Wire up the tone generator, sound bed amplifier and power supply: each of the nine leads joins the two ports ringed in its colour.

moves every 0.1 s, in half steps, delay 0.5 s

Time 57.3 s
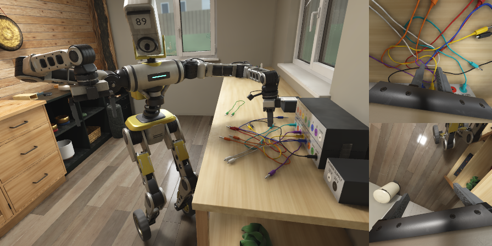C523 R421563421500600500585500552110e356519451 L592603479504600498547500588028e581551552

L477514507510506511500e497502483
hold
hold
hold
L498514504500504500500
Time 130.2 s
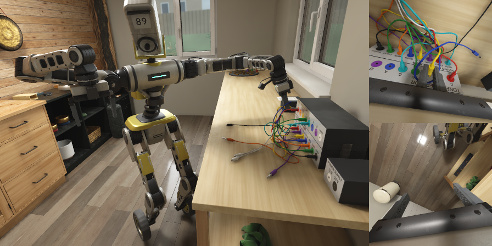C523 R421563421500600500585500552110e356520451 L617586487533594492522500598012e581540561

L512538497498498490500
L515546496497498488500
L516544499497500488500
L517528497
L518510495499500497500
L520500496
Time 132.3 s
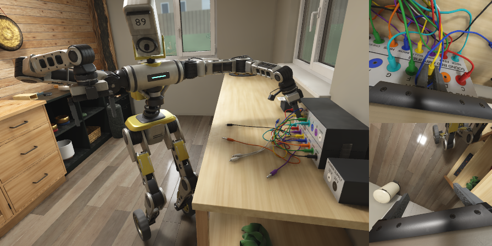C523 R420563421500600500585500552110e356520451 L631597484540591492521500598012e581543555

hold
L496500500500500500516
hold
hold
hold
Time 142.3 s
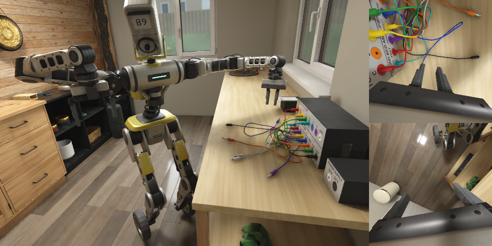C523 R421563421500600500585500552110e356520451 L610591516489598484418500557028e574543583

L540518534532500477500e506496478
L523516517518500489500e503498488
L510510507
hold
hold
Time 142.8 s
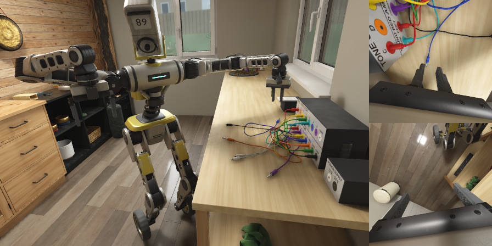C523 R421563421500600500585500552110e356520451 L623590527514597520417500556028e577543576

hold
hold
hold
L503516503
L504536506501498498500
L506552511
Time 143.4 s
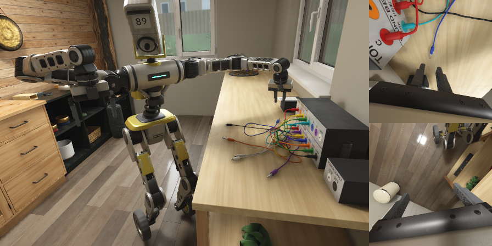C523 R421563421500600500585500552110e356519451 L626592529519594528417500556028e577542575

L506562511
L508566512
L508566512
L506564511
L506560511500498500500
L504550506
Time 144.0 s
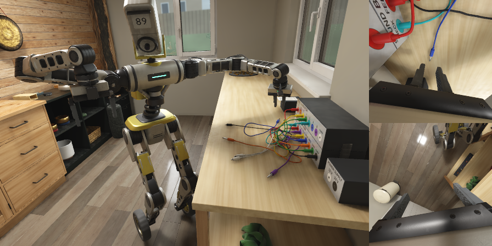C523 R421563421500600500585500552110e356519451 L627601531519594529417500555028e577544575

L501538503
L500528500
L502518501
L500510500
hold
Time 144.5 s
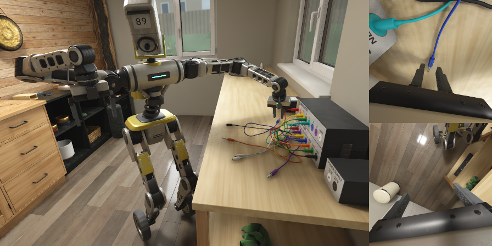C523 R421563421500600500585500552110e356519451 L629618534519594529416500554028e578547574

hold
hold
L500500500500500500471
hold
hold
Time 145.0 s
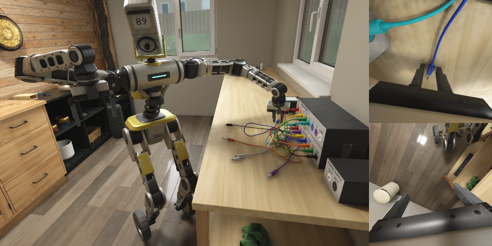C523 R421563421500600500585500552110e356519451 L629624534519594529416500555028e578548573

hold
L500494500
L500482500
L501462498
L499442497
L497428497
L497418497
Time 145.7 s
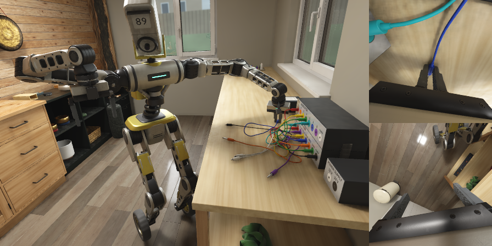C523 R421563421500600500585500552110e356519451 L629624534519594529416500555012e578548573

L497412497
L494412493500502500500
L483418485500508500500
L466430473500516500500
L446444455500528500500
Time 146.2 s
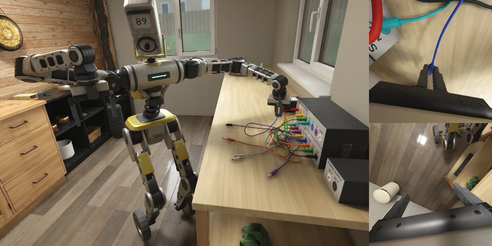C523 R421563421500600500585500552110e356519451 L629610533519594529416501555012e577545576

Re500502500 L425458434502542501500e503486495
L415470417502550501500
L422478402499554502500
L437488389499556502500
L453494377499558502500
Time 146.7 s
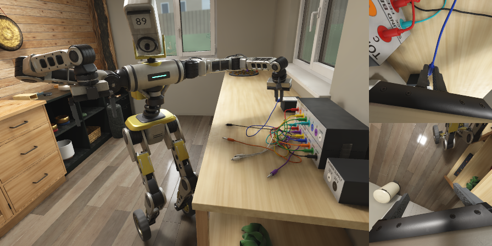C523 R421563421500600500585500552110e356519451 L623588529522594526421501562012e577543577

L473498368499558502500
L491504366499554502500
L509510365500550500500e501488402
L524512366498546499500
L531514380498540499500
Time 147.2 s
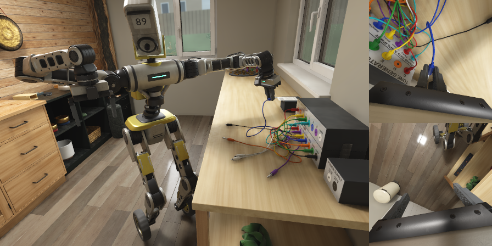C523 R421563421500600500585500552110e356520451 L605581506531594515455501589012e579540569

L532518402498534499500
L532516431498524499500
L524512463498512499500
L516508485
hold
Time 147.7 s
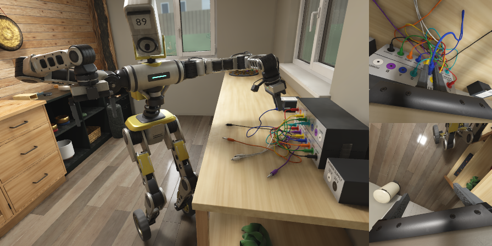C523 R421563421500600500585500552110e356520451 L604583467533594498507500600012e580538537

hold
L502500501
hold
L504510500
L512528499
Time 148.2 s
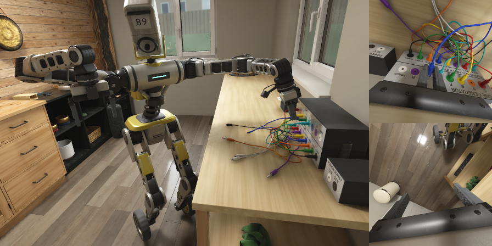C523 R421563421500600500585500552110e356520451 L610586454533594492522500598012e577540529

L517542497
L517544497
L517534497
L518516495
L518504495
L520500496
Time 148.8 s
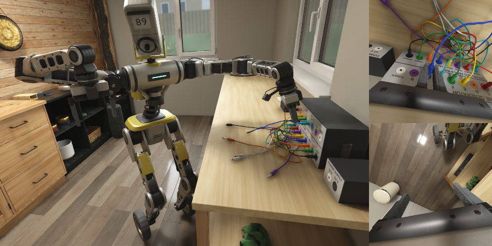C523 R421563421500600500585500552110e356520451 L612592454533594493521500598012e577542528

L515500496
hold
hold
hold
L519500498
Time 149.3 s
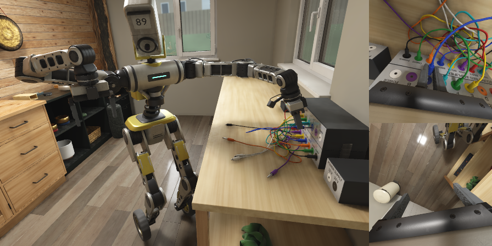C523 R421563421500600500585500552110e356520451 L616596453533594493522500598012e577544526

L536500493
L539500492
L536500493
L532500493498500495500
L520500496
L508500497
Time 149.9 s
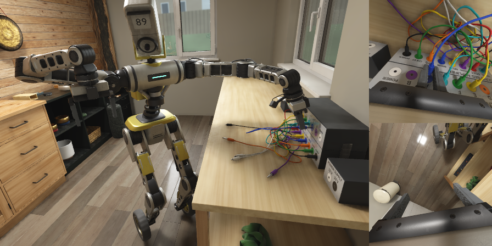C523 R421563421500600500585500552110e356520451 L619596452533594492522500598012e576544524

L500500500
hold
hold
L500498500
hold
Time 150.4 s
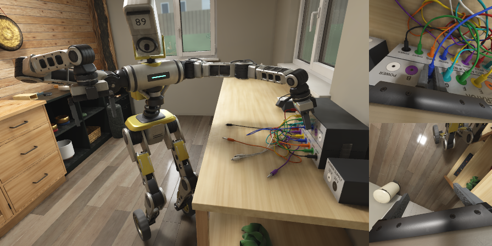C523 R420563422500600500585500552110e356520451 L623596451531595494522500598012e573545518

L500498500500498500516
hold
hold
hold
L499500502
L493492501e505488509
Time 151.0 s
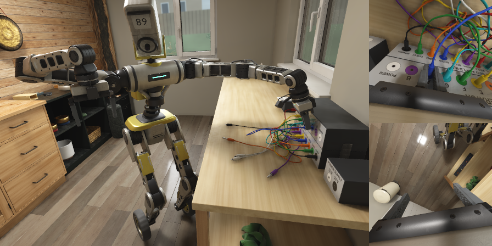C523 R421563421500600500585500552110e356520451 L623597451533594493522500598012e574545520

L485480504
L469466510501504503500
L448462518501506507500
L422466530502510514500
L400480544506516520500
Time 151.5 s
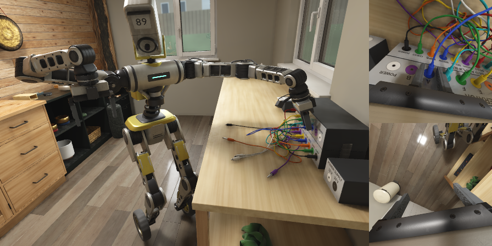C523 R421563421500600500585500552110e356520451 L623596451533594493521500598028e574545520

L383498554510522527500
L373512560512524532500e512506556
L370524563515524534500e508506550
L371532564515524534500e506512540
L376542564516524532500e504518530
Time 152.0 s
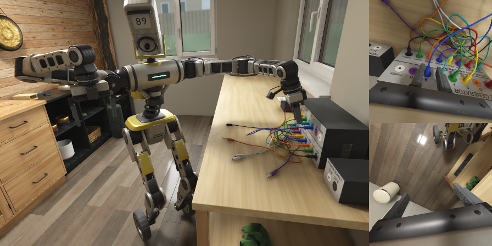C523 R421563421500600500585500552110e356520451 L612588455528596492525501597028e578540529

L381550562517522530500
L396556553515520525500
L417554541513516519500
L445544528509510513500
L471528515505506509500
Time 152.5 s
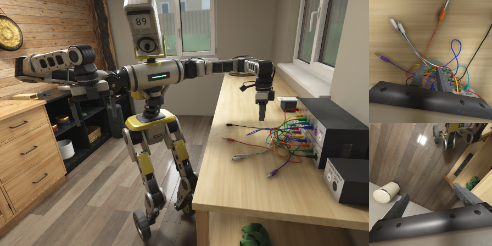C523 R421563421500600500585500552110e356520451 L575593473498600501547500588028e581543545

L489514506
hold
hold
L500500500
L500502500
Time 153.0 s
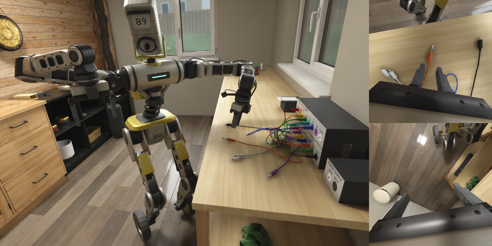C523 R421563421500600500585500552110e356520451 L554606484482597514560500580028e581549547

L497516501
L497534503502498501500
L493552506
L493558506500498500500
L496552505500498500500
L499540502
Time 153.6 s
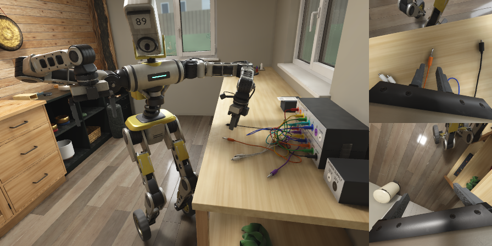C523 R421563421500600500585500552110e356520451 L553608485481597514560500580028e581549547

L500528500
L498520499
hold
hold
hold
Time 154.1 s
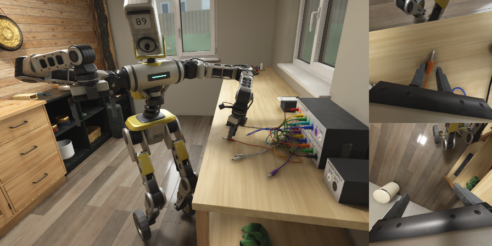C523 R421563421500600500585500552110e356520451 L552620486480597515559500581028e580554547

L502500501500498500471
Le501492498
L500500500500500500500
hold
L501494498
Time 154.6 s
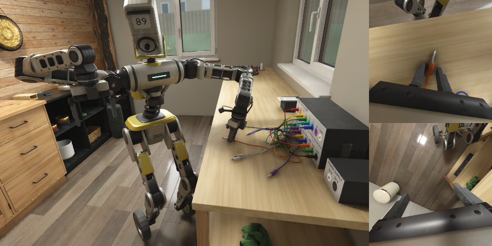C523 R421563421500600500585500552110e356520451 L551624486480597515559500581028e580555546

L501482498
L503462497
L508442497500502500500
L516430499500512500500
L527428504500528500500
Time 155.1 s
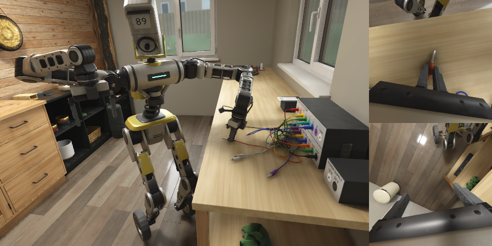C523 R421563421500600500585500552110e356520451 L552624486480597515558500581012e580554546

L542436508500548500500
L558446513500568500500
L569454518503582499500
L572456520501588498500e502476505
L573462518500590500500e501476512
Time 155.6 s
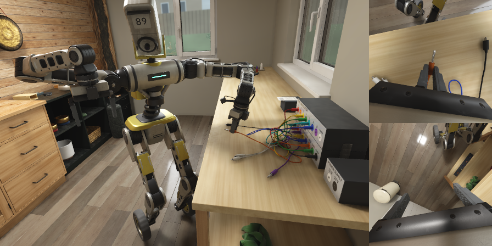C523 R421563421500600500585500552110e356520451 L554610485481597515564500577012e581551547

L574466516500590500500
L574470516501590498500
L574474516501590498500
L575478515500590500500
L573478514500590500500
